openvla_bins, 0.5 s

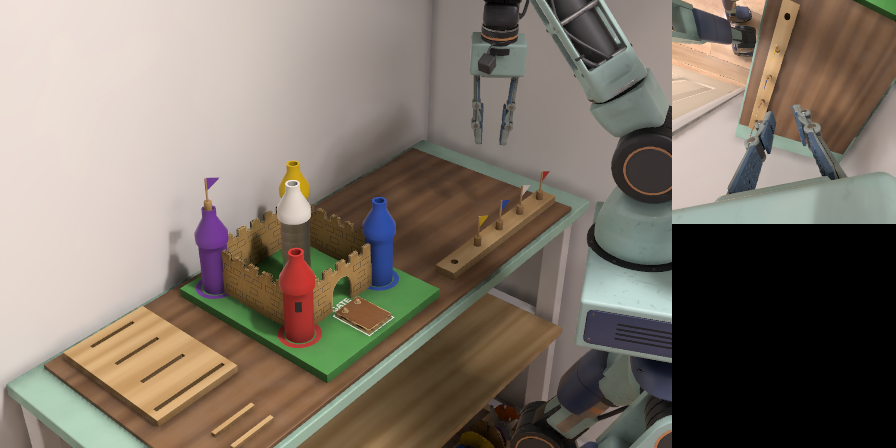R 287 -171 1723, 1 84 54, -99 -5 11, 32. Base. Camera 986, -2 -84 -54

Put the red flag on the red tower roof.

210 145 184 130 216 186 60 128 128 128
